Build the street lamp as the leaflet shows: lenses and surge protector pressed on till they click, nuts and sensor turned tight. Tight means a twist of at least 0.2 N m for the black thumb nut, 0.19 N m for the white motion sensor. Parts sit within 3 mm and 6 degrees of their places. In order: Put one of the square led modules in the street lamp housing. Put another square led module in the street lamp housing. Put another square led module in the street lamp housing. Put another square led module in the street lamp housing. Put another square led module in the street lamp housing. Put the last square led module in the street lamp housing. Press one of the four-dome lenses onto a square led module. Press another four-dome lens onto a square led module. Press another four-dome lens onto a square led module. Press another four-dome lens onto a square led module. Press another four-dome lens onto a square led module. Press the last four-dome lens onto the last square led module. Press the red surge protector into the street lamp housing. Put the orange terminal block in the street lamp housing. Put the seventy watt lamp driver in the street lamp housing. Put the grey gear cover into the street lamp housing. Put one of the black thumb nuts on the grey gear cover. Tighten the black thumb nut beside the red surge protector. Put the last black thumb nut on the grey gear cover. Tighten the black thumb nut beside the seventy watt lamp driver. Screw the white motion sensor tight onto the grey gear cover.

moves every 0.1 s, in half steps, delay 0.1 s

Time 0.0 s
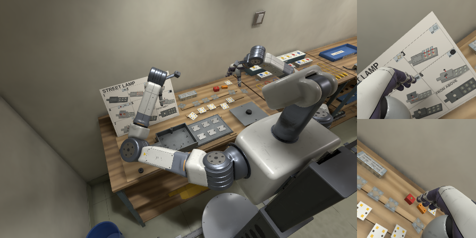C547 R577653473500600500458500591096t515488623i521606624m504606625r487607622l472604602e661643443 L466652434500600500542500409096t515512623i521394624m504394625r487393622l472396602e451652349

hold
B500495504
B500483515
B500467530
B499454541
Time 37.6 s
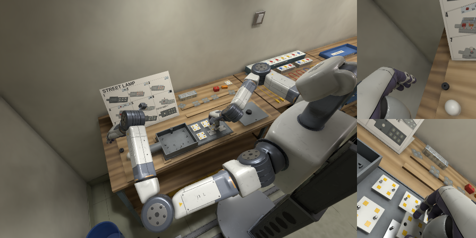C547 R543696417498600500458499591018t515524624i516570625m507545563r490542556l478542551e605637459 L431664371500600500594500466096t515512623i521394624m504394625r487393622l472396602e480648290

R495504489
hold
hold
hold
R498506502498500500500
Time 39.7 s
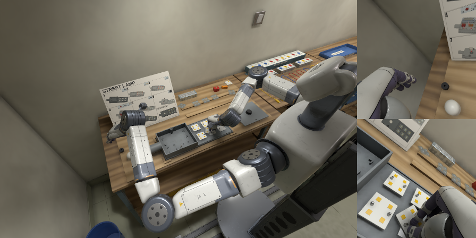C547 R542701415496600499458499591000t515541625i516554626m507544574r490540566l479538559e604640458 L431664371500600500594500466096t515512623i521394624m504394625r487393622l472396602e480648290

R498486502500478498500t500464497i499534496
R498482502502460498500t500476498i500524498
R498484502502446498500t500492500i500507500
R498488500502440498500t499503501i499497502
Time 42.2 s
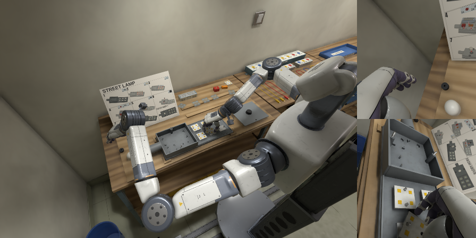C547 R539702416501600500401501512027t515518624i515576625m506544575r490540566l479539559e624633467 L431664371500600500594500466096t515512623i521394624m504394625r487393622l472396602e480648290

Rt500504500i500496500
hold
Rt499503500
Rt499503500i499497500
Rt500503500i500497500
Rt500503500i500497500
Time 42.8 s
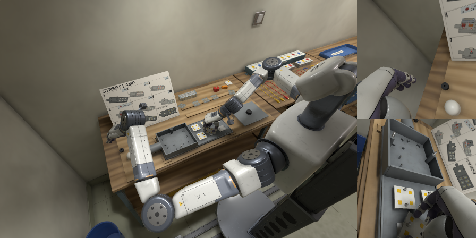C547 R539702416501600500401501512018t515524624i515571625m506544575r490540566l479539559e624633467 L431664371500600500594500466096t515512623i521394624m504394625r487393622l472396602e480648290

R500502500t500504500i500496500
Ri500501500
Ri500496499m500500499r500500499
Rt501510498i502490498m500500497r500500497l500500498
Rt501517495i502482495
Rm500500497r500500497l501500497
Ri502482495m500500497r500500497
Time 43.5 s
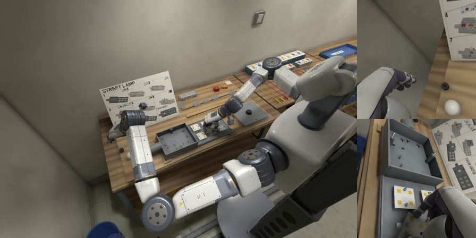C547 R539702416501600500401501512017t515525624i515571625m507544572r490540564l478539557e624633467 L431664371500600500594500466096t515512623i521394624m504394625r487393622l472396602e480648290

Rt502518495m500500497l501501498
Rm500500497r500500497l501501498
Rm500500497l500500498
Rm500500497r500501497l500500498
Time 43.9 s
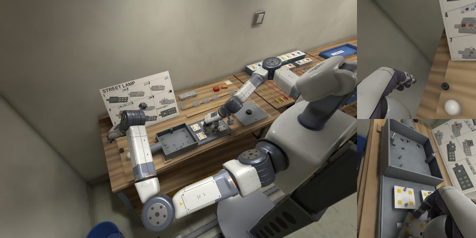C547 R539702416501600500401501512017t515525624i515571625m507544568r490540561l479540555e624633467 L431664371500600500594500466096t515512623i521394624m504394625r487393622l472396602e480648290

R500500500
R500498500m500500497r500501497l500501498
R500494500
R500492500
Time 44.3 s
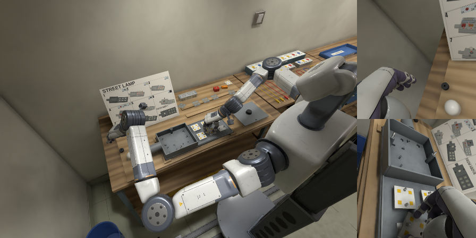C547 R539702416501600500401501512017t515525624i515571625m507544565r490541558l478541552e624633467 L431664371500600500594500466096t515512623i521394624m504394625r487393622l472396602e480648290

R500492500m500501498r500501499l500501499
R500492500
R500490500
R500490500r500501499
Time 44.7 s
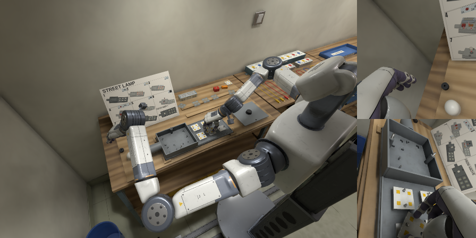C547 R539700416501600500401501512017t515525624i515571625m507545562r490542556l478542551e624632467 L431664371500600500594500466096t515512623i521394624m504394625r487393622l472396602e480648290

R500492500
R500492500
R500486500500502500500
R500476500500506500500
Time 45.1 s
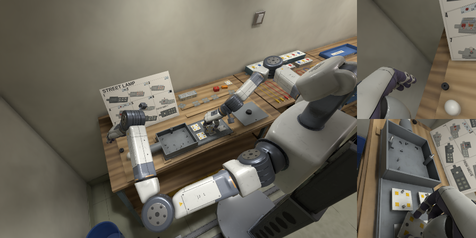C547 R539698416501600500401501512017t515525624i515571625m507545562r490543556l478542551e625630467 L431664371500600500594500466096t515512623i521394624m504394625r487393622l472396602e480648290

R500474500500520500500
R502478500500540500500
R502486498498556502500
R504492498498564502500
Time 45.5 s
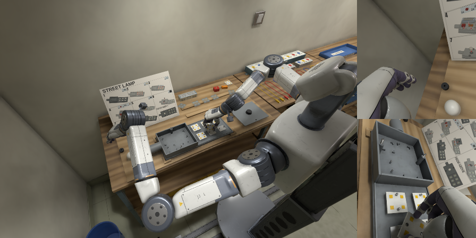C547 R540694416501600499404501529017t515525624i515571625m507545562r490543556l478542551e621629466 L431664371500600500594500466096t515512623i521394624m504394625r487393622l472396602e480648290

R506498497500564500500
R506504497500562500500
R504510496500564500500
R502512498500564500500
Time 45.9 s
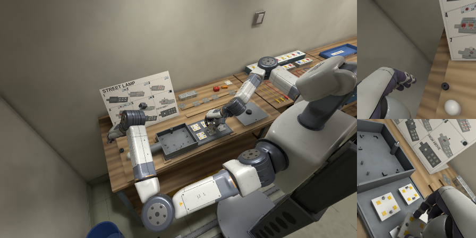C547 R541694415499600498426500567017t515525624i515571625m507545562r490543556l478542551e612631462 L431664371500600500594500466096t515512623i521394624m504394625r487393622l472396602e480648290

R502512500500558500500
R502516500500548502500
R502516498500532502500
hold
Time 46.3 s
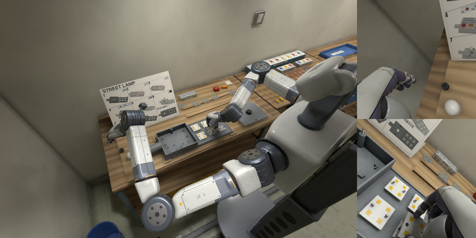C547 R541697415498600498455500589017t515525624i515571625m507545562r490543556l478542551e604635458 L431664371500600500594500466096t515512623i521394624m504394625r487393622l472396602e480648290

hold
R500500500500500498500
hold
hold
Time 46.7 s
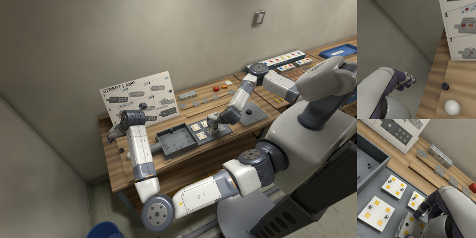C547 R541697415498600499458500591017t515525624i515571625m507545562r490543556l478542551e603635457 L431664371500600500594500466096t515512623i521394624m504394625r487393622l472396602e480648290

R498504498498498500500
R498506498
R498512498
R500514498
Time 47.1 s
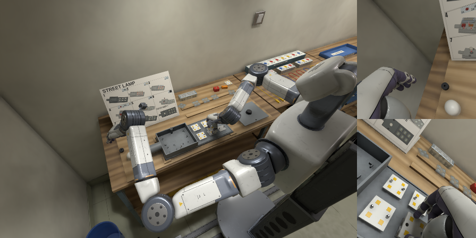C547 R541698415498600498458501591017t515525624i515571625m507545562r490543556l478542551e603636457 L431664371500600500594500466096t515512623i521394624m504394625r487393622l472396602e480648290

R500516500
R500514500
R500514500
R500510500
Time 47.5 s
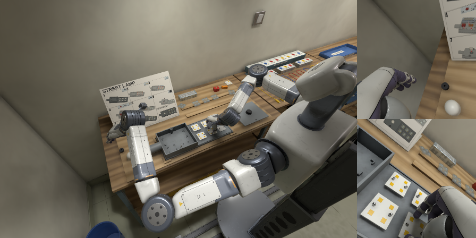C547 R541701415498600498457501590017t515525624i515571625m507545562r490543556l478542551e603638457 L431664371500600500594500466096t515512623i521394624m504394625r487393622l472396602e480648290

R500506500
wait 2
R500502502t501515496i502484496m500500501r499500501
R500500500t500506498i501493498m500499505r500500503l500500502
R500498500t500494500i500504500m500499506r500498508l501497505
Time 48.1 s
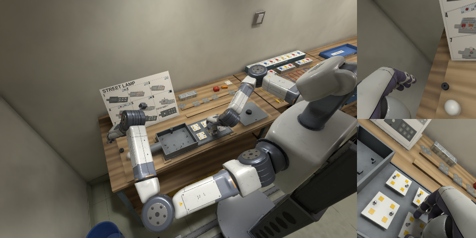C547 R541702415498600498457501590017t515525624i515570625m507545564r490542557l478542551e603638457 L431664371500600500594500466096t515512623i521394624m504394625r487393622l472396602e480648290

R502494502t500490500i500508500m500498508r500499506l501497507
R505480513t500489500i500510501m500499507
R511466529t500494500i500506500m500500506r500500502l500500504
R525460561i500501500r500500502l500500502
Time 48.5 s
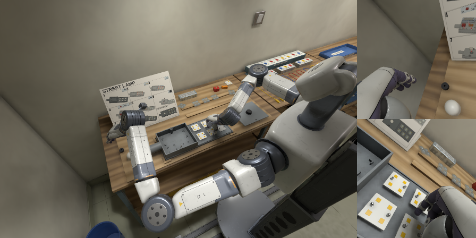C547 R542698417498600498457501590031t515515624i515579625m507543573r490541563l479539558e605636459 L431664371500600500594500466096t515512623i521394624m504394625r487393622l472396602e480648290

R537466595
R547476618r500500502
R550484627r500499501
R552490629500502500500r500499501
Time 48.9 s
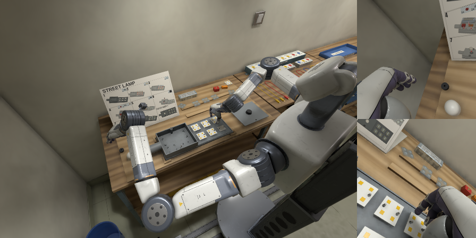C547 R550693438498600498458501591031t515515624i515578625m507543575r490541566l479539560e626630468 L431664371500600500594500466096t515512623i521394624m504394625r487393622l472396602e480648290

R550492627
R550496627
R550498629502502498500
R551500631
